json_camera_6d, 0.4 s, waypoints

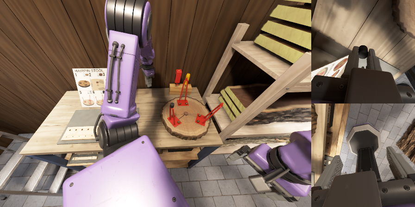R 283 219 323, 0 66 75, 53 64 -56, 94. L -49 -137 721, 0 65 76, 43 68 -59, 20. Base. Head 58 49. Camera 665, 0 -66 -75
{"right": {"position": [0.283, 0.219, 0.323], "rotation": [0.849, -0.399, 0.346, 0.528, 0.641, -0.558], "gripper": 0.094}, "left": {"position": [-0.049, -0.137, 0.721], "rotation": [0.904, -0.322, 0.281, 0.427, 0.684, -0.591], "gripper": 0.020}, "base": [0.000, 0.000, 0.000], "head": [1.013, 0.854]}

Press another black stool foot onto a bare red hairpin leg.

{"right": {"position": [0.283, 0.219, 0.323], "rotation": [0.849, -0.399, 0.346, 0.528, 0.641, -0.557], "gripper": 0.094}, "left": {"position": [0.087, -0.198, 0.667], "rotation": [0.996, -0.064, 0.058, 0.087, 0.749, -0.657], "gripper": 0.000}, "base": [0.000, 0.000, 0.000], "head": [1.013, 0.854]}
